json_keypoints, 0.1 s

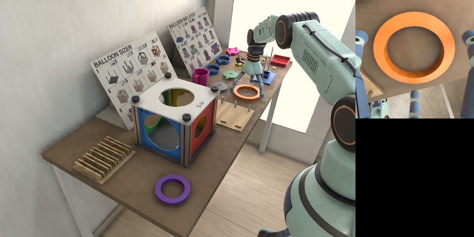R 374 -564 36, 0 0 -100, -80 -60 0, 142, tips 0 -82 147, 71 41 147, -71 41 147. Base. Camera 101 562 690, 41 -68 -60, -86 -51 0
{"arm": {"points": [374.4, -564.0, 155.9, 438.9, -515.6, 35.6, 309.1, -612.7, 36.2], "thumb": [0.0, -81.7, 146.9], "index": [71.1, 41.0, 146.5], "middle": [-71.0, 41.0, 146.7]}, "base": [0.0, 0.0, 0.000]}

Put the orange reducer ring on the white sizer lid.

{"arm": {"points": [376.6, -563.6, 144.0, 441.2, -515.5, 23.7, 311.3, -612.6, 24.4], "thumb": [0.0, -81.6, 147.0], "index": [70.7, 40.2, 146.4], "middle": [-70.8, 41.1, 146.8]}, "base": [0.0, -0.2, 0.000]}
